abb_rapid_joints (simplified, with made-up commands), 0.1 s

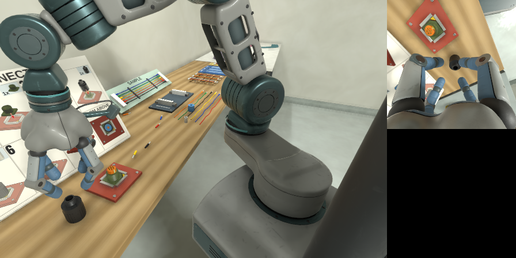R joints 17 -89 21 96 0 58 -54, 349 352 99, 3 9 -100, -59 80 5, 54, tips 0 -37 157, 36 0 157, 0 36 157, -36 0 157. Torso joints 493. Base. Camera -52 361 405, 66 -56 -51, -64 -77 1
MoveAbsJ [17.2,-89.1,20.6,96.3,-0.2,57.9,-54.2], v10, fine, tool0;
g_MoveTo 53.6;
Set_thumb [0.0,-36.5,157.3];
Set_index [35.7,0.0,157.3];
Set_middle [0.0,36.1,157.5];
Set_ring [-36.2,0.0,157.1];
Set_torso [493.4];
Set_base [0.0,0.0,0.0];

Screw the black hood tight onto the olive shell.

MoveAbsJ [12.3,-85.4,24.4,91.6,0.0,63.3,-61.3], v200, fine, tool0;
g_MoveTo 54.4;
Set_thumb [0.0,-36.7,157.3];
Set_index [36.1,0.0,157.3];
Set_middle [0.0,36.9,157.3];
Set_ring [-36.6,0.0,157.0];
